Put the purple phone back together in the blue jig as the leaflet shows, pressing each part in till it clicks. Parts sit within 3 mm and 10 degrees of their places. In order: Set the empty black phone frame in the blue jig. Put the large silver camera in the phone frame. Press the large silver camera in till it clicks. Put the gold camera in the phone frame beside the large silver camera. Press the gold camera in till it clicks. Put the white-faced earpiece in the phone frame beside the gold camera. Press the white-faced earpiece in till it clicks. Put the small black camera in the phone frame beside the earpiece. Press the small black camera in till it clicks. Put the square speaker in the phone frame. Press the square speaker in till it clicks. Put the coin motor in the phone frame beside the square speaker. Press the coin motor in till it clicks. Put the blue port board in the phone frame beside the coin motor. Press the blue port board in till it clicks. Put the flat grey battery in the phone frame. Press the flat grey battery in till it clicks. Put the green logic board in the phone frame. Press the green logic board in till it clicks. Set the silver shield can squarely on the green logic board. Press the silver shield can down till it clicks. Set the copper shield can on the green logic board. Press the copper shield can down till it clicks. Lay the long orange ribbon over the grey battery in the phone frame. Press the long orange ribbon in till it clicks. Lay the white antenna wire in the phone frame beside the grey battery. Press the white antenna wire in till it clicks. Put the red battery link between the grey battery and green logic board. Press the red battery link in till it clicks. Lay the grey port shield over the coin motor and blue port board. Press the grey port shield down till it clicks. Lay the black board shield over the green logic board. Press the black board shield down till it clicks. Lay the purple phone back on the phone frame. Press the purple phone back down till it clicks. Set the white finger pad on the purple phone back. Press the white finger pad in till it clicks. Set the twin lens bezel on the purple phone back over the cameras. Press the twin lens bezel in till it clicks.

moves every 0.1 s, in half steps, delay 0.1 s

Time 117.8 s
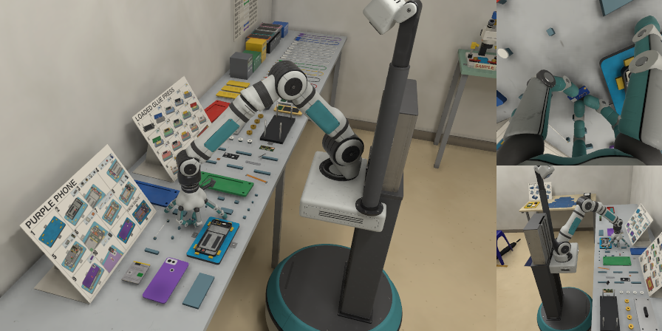C535 R457760528500600500486500401015t500485633i605466636m509513633r491513632l395466635e535637552

R527442444500508500500
R539456416500512500500l500500499
R549476393500514500500
R552492380500516500500
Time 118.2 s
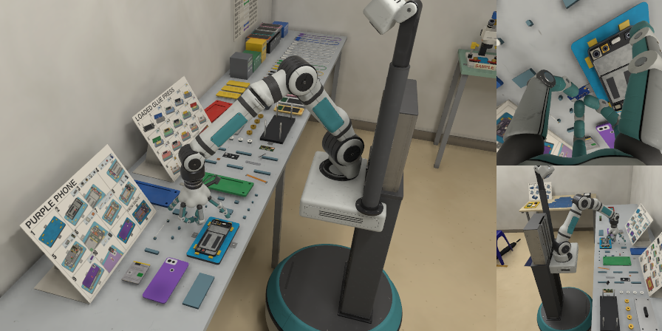C535 R462749517500600500480500402015t500485633i602467638m509513633r491513632l398467638e542632549

R550502389500516500500m501498499l500500501
R542508409499514499500
R527518441
R516526471497504500500r499498500l499500499
